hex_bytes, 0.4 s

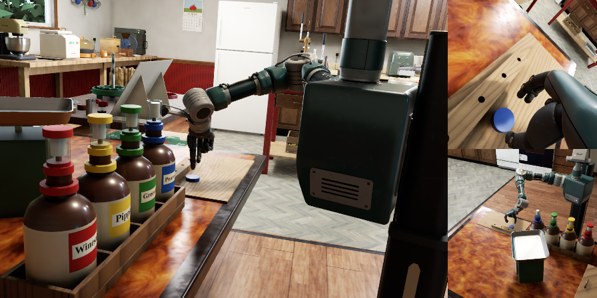R -65 371 1231, 1 100 0, 6 0 100, 55, tips 15 12 125, 24 81 125, 7 81 125, -10 40 66, -22 39 60. Base. Camera 1202, 2 25 97, 100 -7 0

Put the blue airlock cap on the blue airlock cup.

8047E68F18008008007F87F88488018017EF8008017EF801800800800800800800800800800
